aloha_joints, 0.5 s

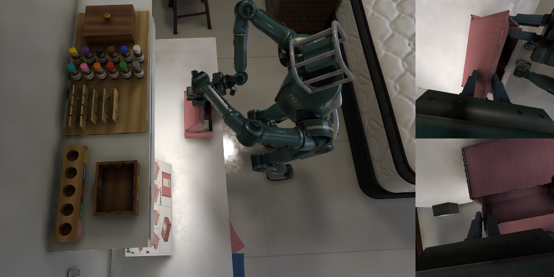R joints 120 24 -134 128 -154 74 126, 510 -106 107, 90 2 -43, -3 100 -2, 12. L joints 115 7 -107 67 115 -85 -34, 530 4 169, 6 -1 -100, -100 0 -6, 31. Torso joints 260. Base. Camera 524 692 1514, -2 -35 -93, -100 4 1
[1.999, 0.115, -1.862, 1.167, 2.006, -1.491, -0.585, 0.28, 2.099, 0.417, -2.343, 2.237, -2.687, 1.285, 2.196, 0.11, 0.260, 0.000, 0.000, 0.000]

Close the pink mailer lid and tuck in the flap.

[1.998, 0.115, -1.862, 1.172, 2.005, -1.489, -0.581, 0.27, 2.124, 0.434, -2.326, 2.304, -2.666, 1.327, 2.198, 0.11, 0.260, 0.000, 0.000, 0.000]
